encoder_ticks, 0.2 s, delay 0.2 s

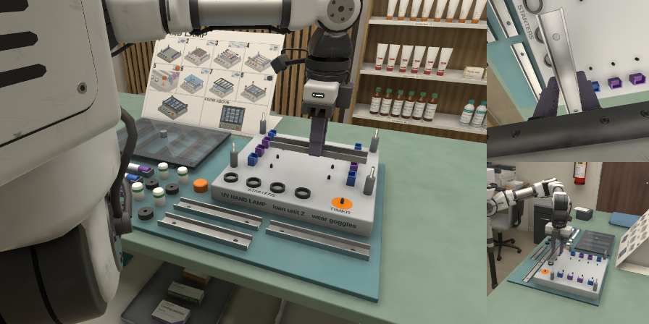R joints -42 105 84 109 74 91 23, 689 -115 140, -1 0 -100, 100 -1 -1, 27. Torso joints 620. Base. Camera 145 -184 394, 82 32 -48, 36 -93 1
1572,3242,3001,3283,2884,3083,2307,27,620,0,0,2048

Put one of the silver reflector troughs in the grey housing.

1655,3233,3058,3033,2913,3094,2479,0,621,0,0,2048
